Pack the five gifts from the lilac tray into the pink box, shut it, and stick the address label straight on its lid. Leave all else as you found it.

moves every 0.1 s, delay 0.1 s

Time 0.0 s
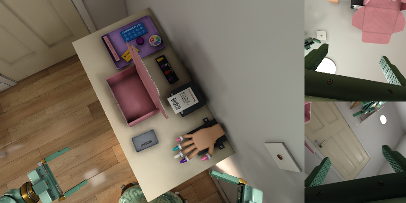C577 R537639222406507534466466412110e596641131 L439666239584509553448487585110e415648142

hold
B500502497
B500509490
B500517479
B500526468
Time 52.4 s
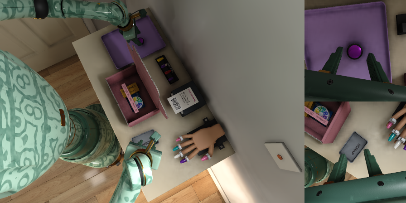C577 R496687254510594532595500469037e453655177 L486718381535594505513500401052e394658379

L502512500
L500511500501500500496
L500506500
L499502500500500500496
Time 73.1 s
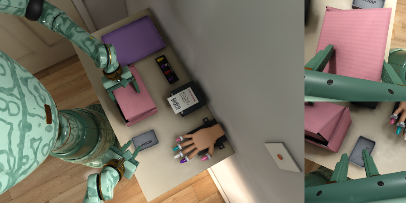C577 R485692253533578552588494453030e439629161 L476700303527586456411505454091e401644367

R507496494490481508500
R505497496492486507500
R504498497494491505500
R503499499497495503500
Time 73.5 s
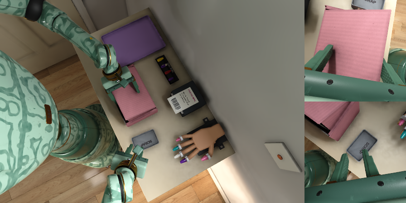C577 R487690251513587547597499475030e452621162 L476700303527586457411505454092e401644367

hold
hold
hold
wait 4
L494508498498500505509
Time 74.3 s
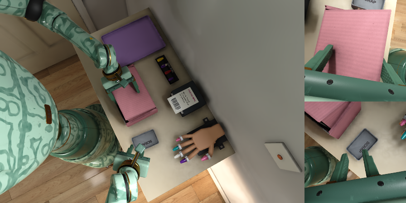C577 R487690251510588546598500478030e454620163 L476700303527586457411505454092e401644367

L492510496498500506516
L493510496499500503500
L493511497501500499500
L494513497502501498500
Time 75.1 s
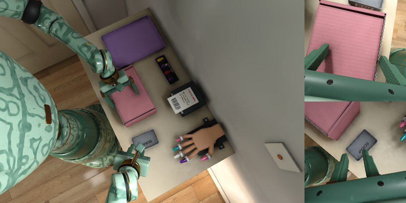C577 R488690252512588546598498479030e454620164 L473706302530585458412509454108e398646366

R522505525493491484505 L498492501500500503493
R525505529492489481500 L501480507499500503500
R526506530492488480503 L504472514499500502469
R527507531491488479500 L506475522499500502500
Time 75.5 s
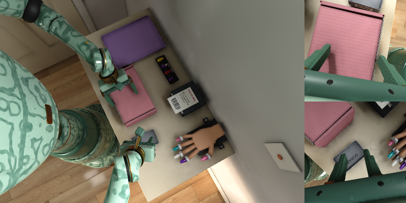C577 R497693261525588540597476492035e458626174 L473702303529586458412507454101e398644367

R528506532491489479503 L508481528499500502466
R528505532491489479500 L510485534499501503500e503486518
R527505531492488479500 L511486536499501503470
R526505530492488480500 L510486536498500502500
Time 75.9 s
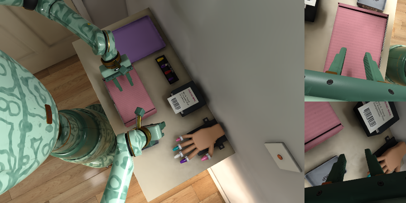C577 R509696275544583534585449513041e462631190 L476693314526586457411504454038e400639376

R523505527493490482503 L510487533499499502489
R518503522494492485500 L507490525499500502500
R512502514496494490500 L505493517
R506500507498497495500 L502497508
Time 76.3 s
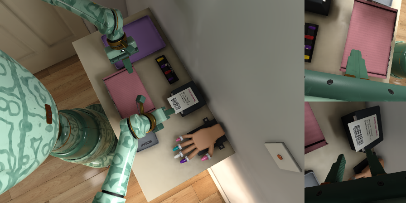C577 R519698286559573534566432531044e463633203 L480687328523586455411500454000e401633382

hold
hold
hold
hold
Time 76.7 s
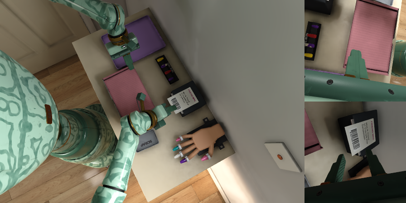C577 R520698288562571534562430534044e464633206 L481687330523586455411500454000e402632383

hold
R499500499
hold
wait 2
R504503503
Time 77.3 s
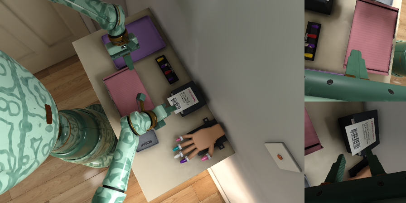C577 R520698288562571534563430534044e464633205 L481687330523586455411500454000e402632383

R508506505500501499500
R511508507
R512509507500501500500
R512508507
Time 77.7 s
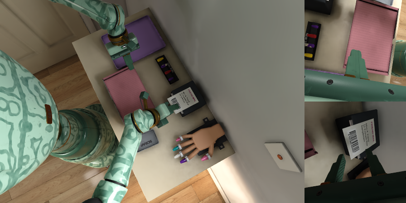C577 R524701290563571533562429533044e464634210 L481687330523586455411500454000e402632383

R510507506500501500500
R506504503
R502501501
hold
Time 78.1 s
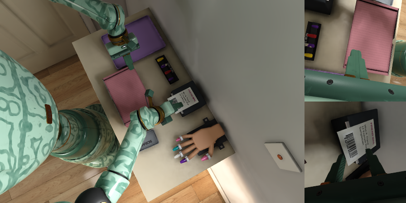C577 R528703292563571532563429532044e464633216 L481687330523586455411500454000e402632383

R499499500500500500460
R500499500500500500460
R500500500500500500460
R500500500
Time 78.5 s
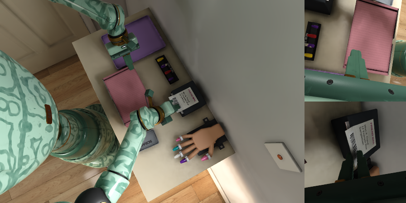C577 R528703292563570533563429532002e464633216 L481687330523586455411500455000e402632383

L500500501
hold
hold
hold
R497499499
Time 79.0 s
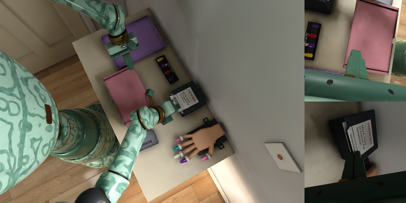C577 R528702293564569533562428532001e464633216 L481687330523586455411500454000e401632383

R497494499
R499487500e507493495
R501482501e509491495
R505478502e509490495
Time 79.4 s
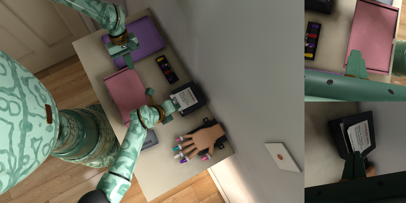C577 R528698293563570533563429532000e465632215 L481687330523586455411500455000e401632383

R507477503
R507475503
R506474503
R504471502
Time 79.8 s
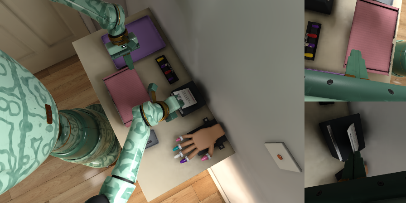C577 R531688294563571533563429533000e469628213 L481687330523586455411500454000e401632383

R501469502
R489473503501500500500
R474481504501500499500
R460492505501500498500e491510493
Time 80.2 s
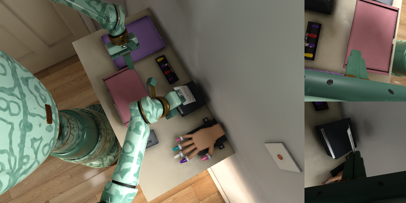C577 R528677295563570533563429532000e471625210 L481687330523586455411500455000e401632383

R452500506501500498500e486516496
R449504507501500498500e482520499
R448505508501500498500e480522501
R448505507501500498500e479522503
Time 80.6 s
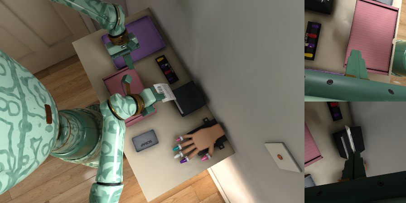C577 R508677298565568534561427531000e466631207 L481687330523586455411500455000e401632383

R448505507501500498500e477521505
R451504507501501498500e476520506
R455504506501500498500e476518507
R464503505501500498500e481514505
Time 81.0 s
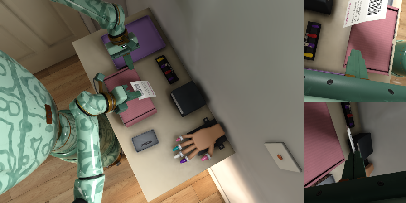C577 R487679301567566535559425530000e456640209 L481687330523586455411500455000e401632383

R475502503
R488501502
R497500501
hold
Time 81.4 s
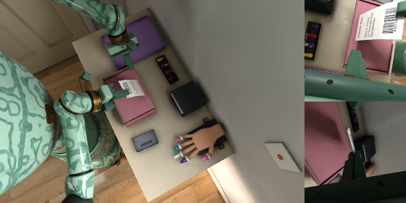C577 R478680302568565535558424529000e450644211 L481687330523586455411500455000e401632383

R500500499
R499501499
R498506501
R497512502
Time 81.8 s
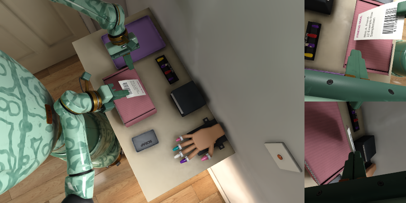C577 R478680302568565535558424529000e450645211 L481687330523586455411500454000e401632383

R495514501501500499500
R494514500501500497500
R492514497502500495500
R489515495504500493500 L500500498
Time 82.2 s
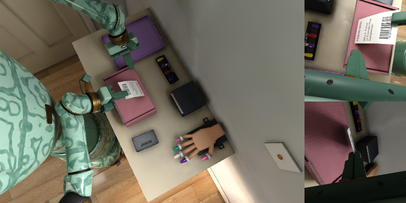C577 R476686302570562536555422529000e448646212 L481687330523586455411500454000e401632383

R489515494505500492500 L501504494
R490515495505500491500 L503509488
R492515496504499491500 L506516479
R493514497504499492500 L509522473
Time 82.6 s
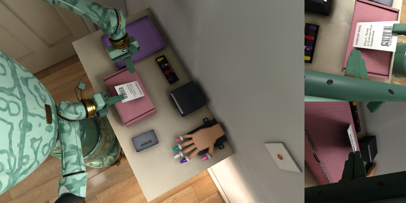C577 R471693300577551539545414523000e444648210 L482689326523586455411500455000e402633381

R494513497504500494500 L510524472
R495513498503500494500 L509523475
R497512498503500494500 L507518482
R497511499502500496500 L504513490
